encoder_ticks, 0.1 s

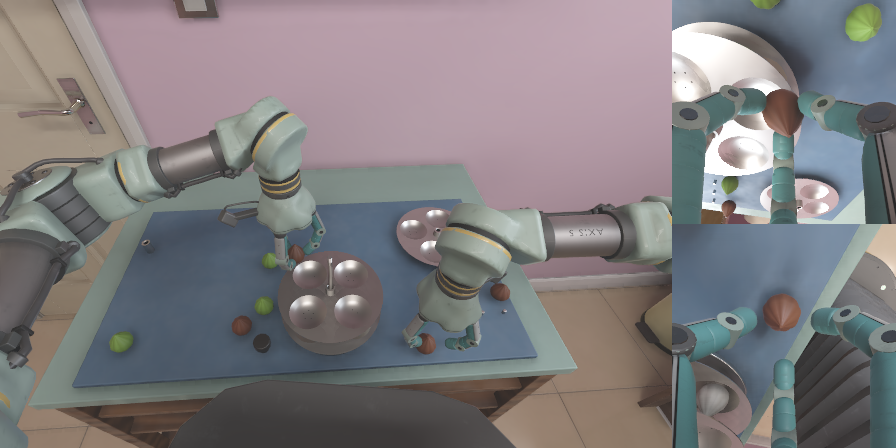R joints 83 38 -98 129 -133 101 61, 368 -142 74, 0 0 -100, -100 0 0, 46, tips 0 -31 147, 27 16 146, -27 15 147. L joints 77 29 -74 105 -141 124 83, 477 106 136, -1 -4 -100, 61 79 -3, 28, tips 0 20 146, 21 -12 146, -19 -12 147. Torso joints 363. Base. Camera 107 5 598, 69 5 -72, 7 -100 0
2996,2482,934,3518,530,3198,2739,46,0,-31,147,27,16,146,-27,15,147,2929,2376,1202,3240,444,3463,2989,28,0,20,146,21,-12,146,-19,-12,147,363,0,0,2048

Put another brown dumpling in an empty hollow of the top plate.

2996,2482,934,3518,530,3198,2739,47,0,-31,147,27,16,146,-27,15,147,2920,2341,1203,3264,441,3480,3042,13,0,16,145,15,-8,143,-13,-8,144,363,0,0,2048
